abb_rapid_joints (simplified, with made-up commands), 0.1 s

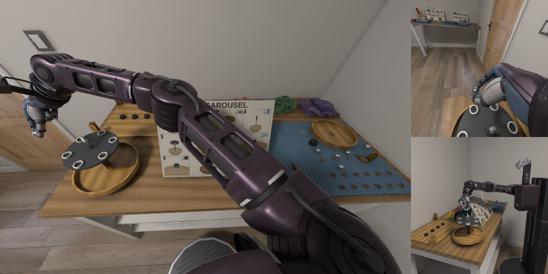R joints 98 -9 -83 46 105 -53 29, 558 252 267, -30 45 -84, 83 56 0, 7, tips 13 26 104, 13 53 105, 5 38 53, -9 36 47, -19 36 42. Torso joints 647. Base. Head -26 47. Camera 123 -36 528, 61 -30 -73, -45 -90 0
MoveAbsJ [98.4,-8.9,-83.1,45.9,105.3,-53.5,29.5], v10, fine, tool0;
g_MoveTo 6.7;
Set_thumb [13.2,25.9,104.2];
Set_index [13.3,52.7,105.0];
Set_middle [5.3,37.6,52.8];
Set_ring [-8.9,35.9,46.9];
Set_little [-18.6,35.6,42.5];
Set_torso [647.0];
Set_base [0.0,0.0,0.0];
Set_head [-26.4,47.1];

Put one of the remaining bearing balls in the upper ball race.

MoveAbsJ [97.5,-8.8,-86.8,49.2,100.8,-51.7,32.3], v150, fine, tool0;
g_MoveTo 0.0;
Set_thumb [14.5,35.9,101.2];
Set_index [14.6,43.2,102.0];
Set_middle [5.3,37.7,52.8];
Set_ring [-9.1,36.2,46.9];
Set_little [-18.2,35.6,42.4];
